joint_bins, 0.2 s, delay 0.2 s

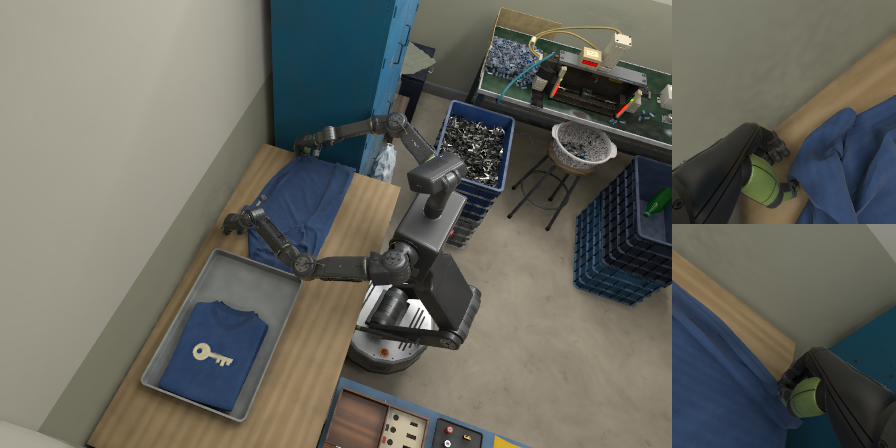R joints 97 30 -123 65 -103 28 -137, 694 -221 851, 12 1 -99, 98 15 12, 0, tips 15 49 120, 17 60 126, 4 54 124, -13 51 122, -28 53 110. L joints 70 26 -65 50 47 -58 35, 706 258 825, -1 0 -100, -99 -15 1, 34, tips 15 -22 125, 21 -71 125, 4 -72 125, -13 -72 122, -28 -74 110. Torso joints 367. Base. Camera -24 992 2490, 20 -50 -84, -86 -50 9

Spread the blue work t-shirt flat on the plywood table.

128 128 128 128 128 128 128 0 128 128 128 128 128 128 128 128 128 128 128 128 128 128 128 127 128 128 128 128 129 128 92 128 128 128 128 128 128 128 128 128 128 128 128 128 128 128 128 128 128 128
